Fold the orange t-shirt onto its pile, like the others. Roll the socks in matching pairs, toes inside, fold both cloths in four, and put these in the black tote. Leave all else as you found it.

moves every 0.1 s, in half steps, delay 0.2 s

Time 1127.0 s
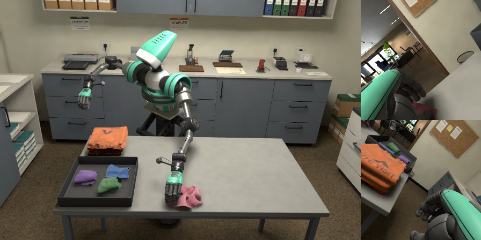C526 R346714731499595469498469405026t515526625i521568625m504568625r487568622l472570610e366667849 L490746540492588454516547587025t514473624i521433626m504432626r487432622l472430609e518710665

L465508535504522500500t502507502
L468508543504524500500
L470510551503524498500t502508501
L473510556503524498500
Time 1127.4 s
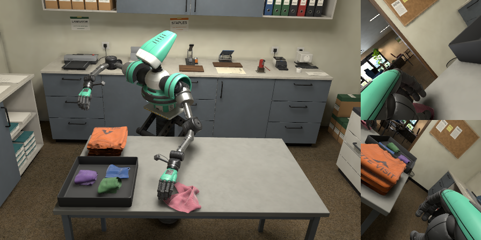C526 R346714731499595469498469405026t515526625i521568625m504568625r487568622l472570610e366667849 L482746547486589456528546584025t515473625i521433626m504432626r487432622l472430609e522712667

L479510557504524500500
L485510556504524500500
L490510556504520500500
L491510555506514499500t501509501
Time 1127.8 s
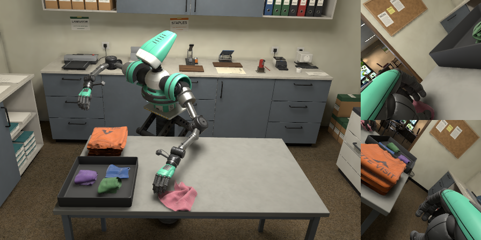C526 R346714731499595469498469405026t515526625i521568625m504568625r487568622l472570610e366667849 L477746558480590460542545579025t515472624i521433626m504432626r487432622l472430609e532712671

L492510556505512497500
L492508556505512497500
L493508558505512497500t501509501
L493510558503512498500t501509501
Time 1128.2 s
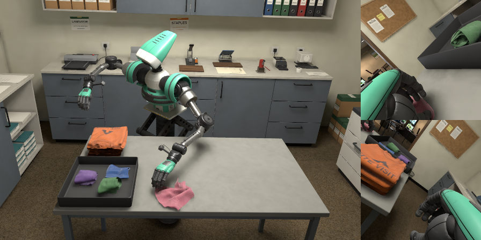C526 R346714731499595469498469405026t515526625i521568625m504568625r487568622l472570610e366667849 L475746571477591465552542575025t515473624i521433626m504432626r487432622l472430609e543710677

L493510558503512498500
L496510559506512499500
L496510559506512499500
L498510558505510497500
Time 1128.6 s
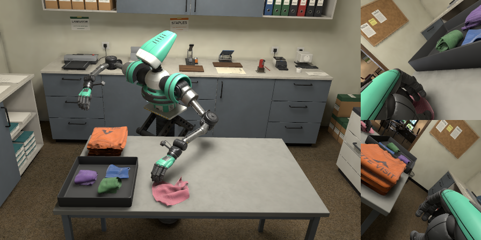C526 R346714731499595469498469405026t515526625i521568625m504568625r487568622l472570610e366667849 L474746583475592469558540571026t515474624i521433626m504432626r487432622l472430609e550707682

L498510558505510497500
L498510558505508497500
L498510558503506498500
L498510558503504498500
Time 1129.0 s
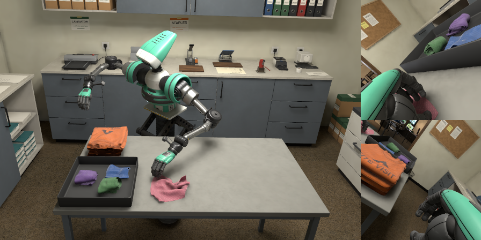C526 R346714731499595469498469405026t515526625i521568625m504568625r487568622l472570610e366667849 L473746594475593472563537568026t515474624i521433626m504432626r487432622l472430609e555707688

L498510558505502497500t501508502
L500510557505502497500
L501508558
L501508558503504498500
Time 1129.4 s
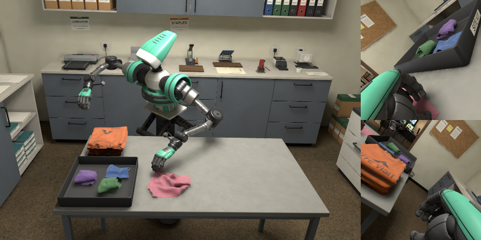C526 R346714731499595469498469405026t515526625i521568625m504568625r487568622l472570610e366667849 L473746605476594474565535567026t515474624i521433626m504432626r487432622l472430609e557709694

L501510558505504497500
L501510558
L502510557503502498500
L503510555505502497500
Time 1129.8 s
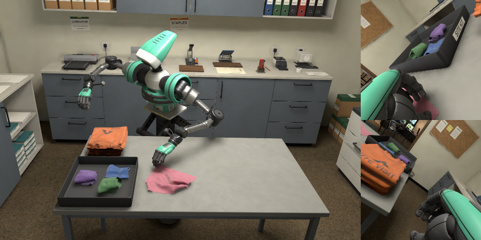C526 R346714731499595469498469405026t515526625i521568625m504568625r487568622l472570610e366667849 L473746616477594476567533566026t515473625i521433626m504432626r487432622l472430609e560712702

L502510546t502509501
L501508532503502498500
L502508518
hold
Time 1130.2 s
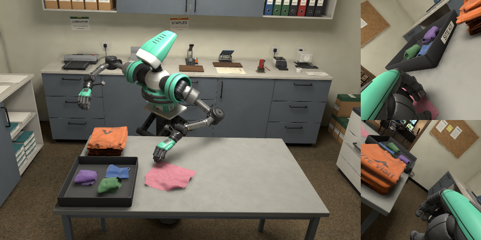C526 R346714731499595469498469405026t515526625i521568625m504568625r487568622l472570610e366667849 L473746627478595478568531566026t515474625i521433626m504432626r487432622l472430609e562713711

hold
L499508503t502509501
R500498500
R502488499e501492502 L499496503e498494504
R502470499e502482503 L499478503500500500500e495486508
R501452502498500501500e503472505 L501458502498500501500e494478509
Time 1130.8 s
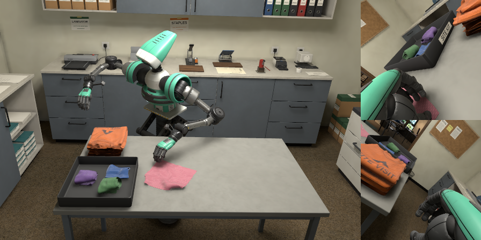C526 R346714731499595469498469405026t515526625i521568625m504568625r487568622l472570610e366667849 L474746628478595479569531566027t515474624i521433626m504432626r487432622l472430609e562713711

R502446503e502472503 L501448502t499495499e494474506
R499448503e501474502 L501446502t499492499e495472503
R499460498e500478500 L500458500t499493499e495470503
R499466498e499480498 L500466500e495470503
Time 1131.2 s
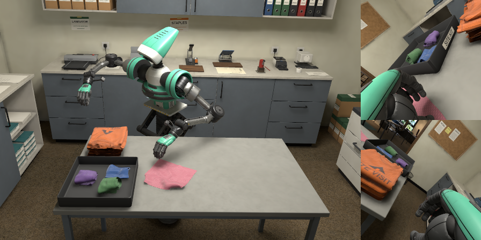C526 R346705731499595468499468405026t515526625i521568625m504568625r487568622l472570610e366662850 L474738628478595478568531566033t516481625i521433626m504432626r487432622l472430609e561709712

R499474498502500499500e501484497 L499472498e495472503
R500488500e501492497 L500488500502500499500e493482504
R500498500 Le495494503
hold
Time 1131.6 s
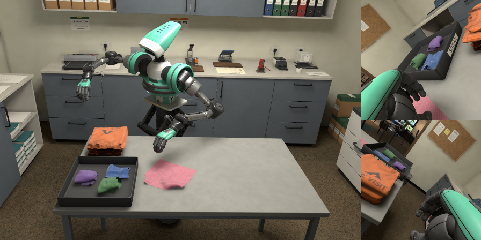C526 R346697731499595469499469405026t515526625i521568625m504568625r487568622l472570610e367658849 L474730628478595478568531566027t516474624i521433626m504432626r487432622l472430609e560702713

hold
L500498500
L503498501
L518496503502496499500
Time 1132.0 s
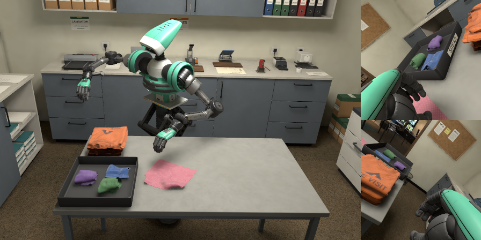C526 R346697730500595469499469405026t515526625i521568625m504568625r487568622l472570610e367658849 L473730628478595479569530566027t516474624i521433626m504432626r487432622l472430609e560702713

L537494503505492497500i500499500l500499500
L561492505509486495500
L580488507510482494500t499501500m500499500r500499500
L590488508512478493500
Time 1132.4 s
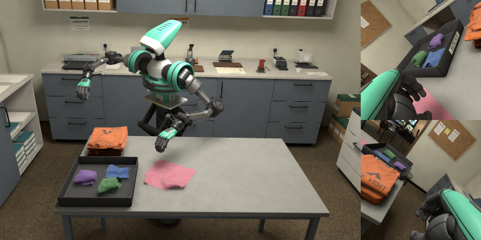C526 R346697730500595469499469405026t515526625i521568625m504568625r487568622l472570610e367658849 L479729628481596480566528570027t516474624i521432626m504432626r487432622l472430609e562701717

L591488507512478493500i500499500l500499500
L590488506512478493500
L590488506512478493500t500501500m500499500r500499500
L590488506512478493500
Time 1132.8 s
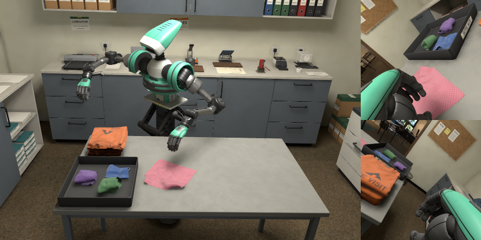C526 R346697731500595469499469405026t515526625i521568625m504568625r487568622l472570610e367658849 L498727630488598486555519581029t515475624i521431626m504432626r487431622l472429609e565698726

L593490506513480490500l500499500
L591490507514480492500
L590488506512478493500
L573490504510482494500
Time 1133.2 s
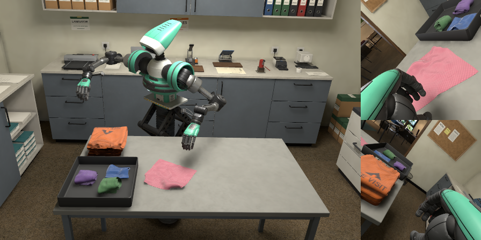C526 R346697730500595469499469405026t515526625i521568625m504568625r487568622l472570610e367658849 L516725631494600492544510589030t515476624i521431626m504431626r487430622l472428609e566696730

L553494503507488493500
L529496501
L510498501502498499500
hold
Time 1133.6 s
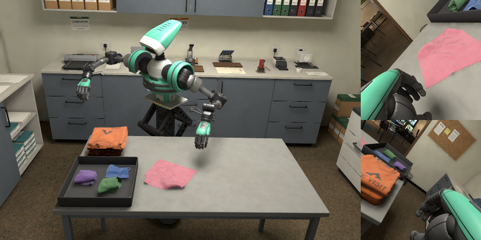C526 R346697731500595469499469405026t515526625i521568625m504568625r487568622l472570610e367658849 L532723632499600499533501595030t515476624i521431626m504431626r487430622l472428609e568694733

hold
hold
L496500498 B500500501
L491500496 B499501503
L485500495500502500500 B499501506
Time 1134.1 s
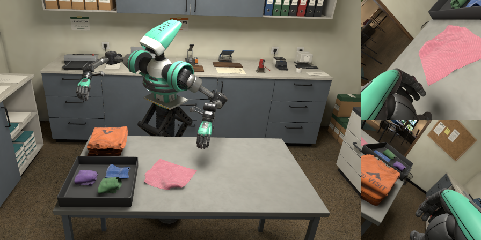C526 R346697730500595469499469405026t515526625i521568625m504568625r487568622l472570610e366658849 L533723633500600500532500595030t515476624i521431626m504431626r487430622l472428609e568694733

L480498494500504500500 B499501508
R500500500 L473498491500506500500 B499502511
L465500489500506500500 B498503513
L462500488500506500500 B497503515
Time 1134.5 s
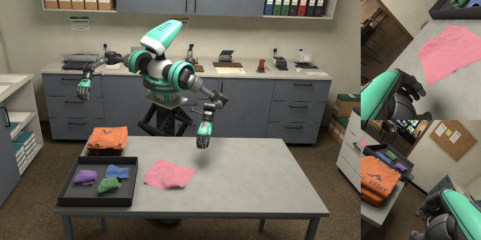C526 R348697727500595469501469405026t515526625i521568625m504568625r487568622l472570610e366658847 L533723633500600500532500595030t515476624i521431626m504431626r487430622l472428609e570694732

L458500486498506501500 B497503517
L454498486498508501500 B497503519
L450498484500508500500e505490462 B497504521
L445500482500508500500 B496504522
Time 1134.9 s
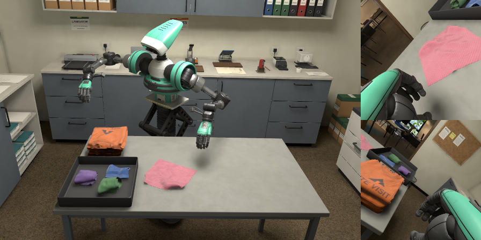C526 R352697721502595469506469405026t515526625i521568625m504568625r487568622l472570610e364658841 L533723633500600500532500595030t515476624i521431626m504431626r487430622l472428609e574694731

L444500481500508500500 B496504522
L444498481500510500500 B496504523
L443498483500510500500 B496505524
L442500482499510503500 B496505524
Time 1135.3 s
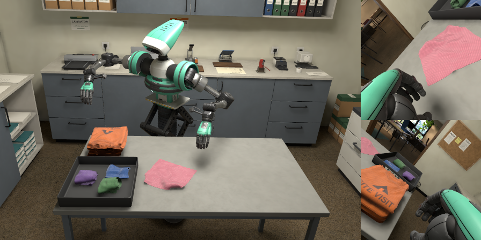C526 R357697714504595469511469406026t515526625i521568625m504568625r487568622l472570610e362658836 L533723632500600500531500595030t515476624i521431626m504431626r487430622l472428609e579692729

L442500482499510503500 B497504523
L443500483500510500500 B497504523
L445498482500508500500 B496504522
L447498483498508501500 B496504521
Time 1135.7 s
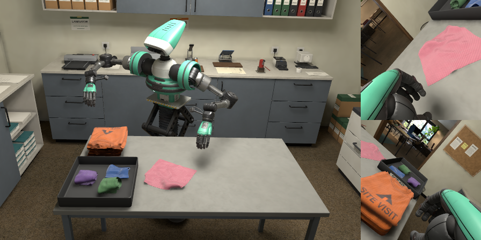C526 R365697705506595470519469407026t515526625i521568625m504568625r487568622l472570610e360658826 L533723633500600500532500595030t515476624i521431626m504431626r487430622l472428609e586689726

L454498486498508501500e502478461 B497503519
L458498488500506500500 B497503518
L459500487500506500500 B497503516
L465500489500506500500 B498503514
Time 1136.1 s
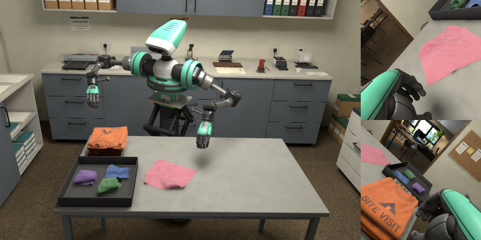C526 R372697699508595470524469408026t515526625i521568625m504568625r487568622l472570610e360658819 L533723633500600500531500595030t515476624i521431626m504431626r487430622l472428609e591685724

L473500491 B499502512
L477500493499504503500 B499502510
L482498494 B499502507
L489498497500502500500 B499501504
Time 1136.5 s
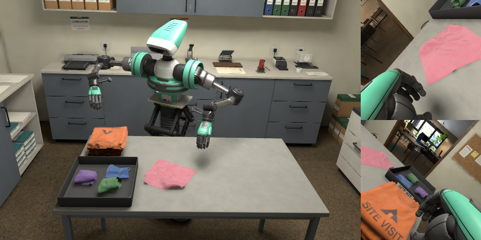C526 R375697696509595470527469409026t515526625i521568625m504568625r487568622l472570610e359658815 L533723633500600500531500595030t515476624i521431626m504431626r487430622l472428609e593682723

hold
hold
hold
hold
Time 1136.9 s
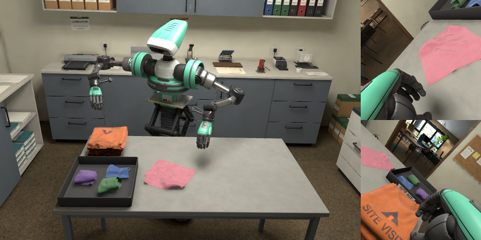C526 R377697695509595470528469409026t515526625i521568625m504568625r487568622l472570610e359658814 L533723633500600500531500595030t515476624i521431626m504431626r487430622l472428609e594680722

hold
R519504489503500501500
R538510477
R558514464506498501500
R573516455507498503500t500499500r500501500l501501500
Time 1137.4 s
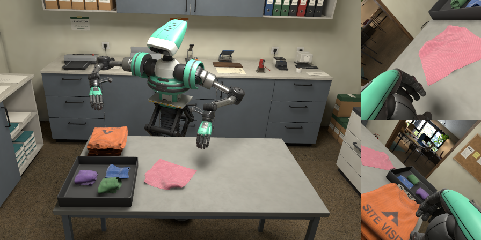C526 R378697694509595471528470409026t515526625i521568625m504568625r487568622l472570610e359660813 L533723633500600500531500595030t515476624i521431626m504431626r487430622l472428609e594680722

R580518451507498503500
R580518451507498503500
R578518452507498503500
R578518452507498503500i500501500m500501500
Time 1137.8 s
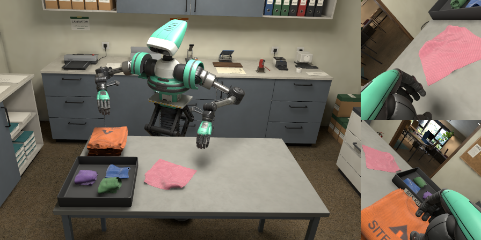C526 R394701684508597476530475408027t515526625i521568625m504568625r487569622l473571610e361681794 L533723633500600500531500595030t515476624i521431626m504431626r487430622l472428609e594680722

R579518454507498503500
R579520454507498503500
R578520452506498501500
R578518452506498501500t500499500r500501500
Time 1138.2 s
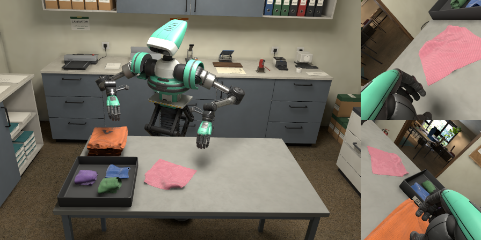C526 R409705675506598481532480407028t515525625i521568625m504568625r487569622l473571610e365688779 L533723633500600500531500595030t515476624i521431626m504431626r487430622l472428609e594680722

R579518454507498503500
R579520454507498503500
R578520452507498503500
R578518452507498503500i500501500m500501500l500501500
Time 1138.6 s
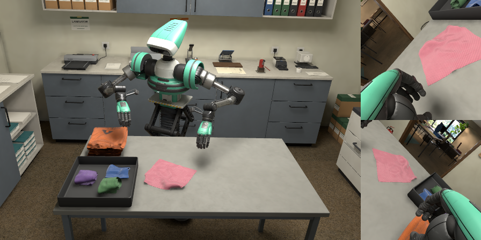C526 R428710663504599487534487407029t515525625i521569625m504568625r487570622l473571610e377693758 L533723633500600500531500595030t515476624i521431626m504431626r487430622l472428609e594680722

R578518455507498503500
R578518455506498501500
R578518452506498501500
R578520452506498501500t500499500r500501500l500501500e566484443
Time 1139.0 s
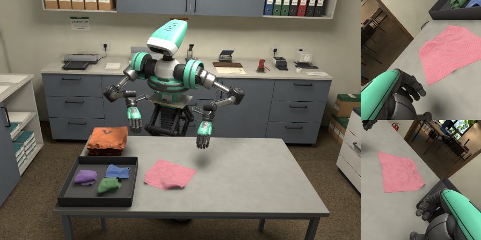C526 R442714654503600493535492407030t515525625i521569625m504569625r487570622l473571610e386693746 L533723633500600500531500595030t515476624i521431626m504431626r487430622l472428609e594680722

R579520454505498504500
R576518456504498502500
R561514465503498501500
R541510475503500501500e538478474
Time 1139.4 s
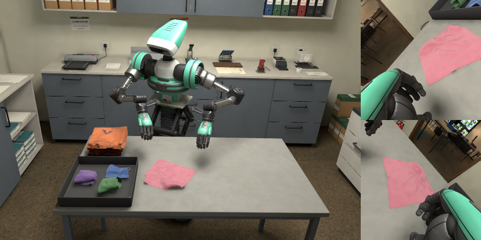C526 R459718644501600498537498407030t515524625i521570625m504569625r487570622l473572610e401690734 L533723633500600500531500595030t515476624i521431626m504431626r487430622l472428609e594680722

R518504487e515482486
hold
hold
R500500500
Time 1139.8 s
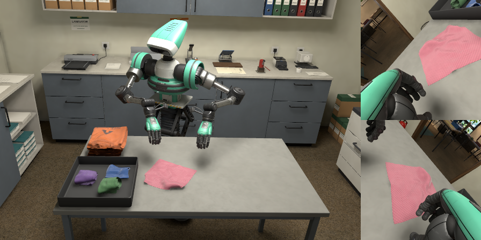C526 R469721638499600500537500407031t515524625i521570625m504569625r487571622l473572610e410686728 L534723633500600500531500595030t515476624i521431626m504431626r487430622l472428609e594680722

hold
R500498500 L497500499
R489498502 L489500497500502500500 B500501503
R478498502500504500500 L478498495500504500500 B499502508
